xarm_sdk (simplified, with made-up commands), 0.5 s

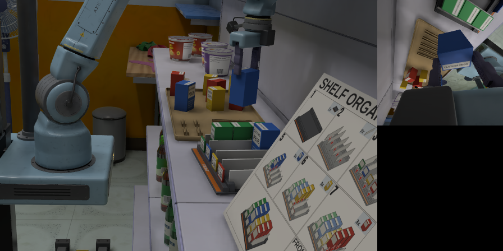R 529 -78 198, -1 0 -100, -75 -66 0, 54. Base. Camera 251 -1194 413, 11 94 -31, 99 -10 6
arm.set_servo_cartesian([528.5, -78.2, 198.3, 179.8, 0.2, -49.0])
arm.set_gripper_position(642)
base.move(0.0, 0.0, 0.0)

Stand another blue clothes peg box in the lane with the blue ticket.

arm.set_servo_cartesian([501.4, -171.3, 196.0, 180.0, 0.3, -3.0])
arm.set_gripper_position(634)
base.move(0.0, -0.2, 0.0)
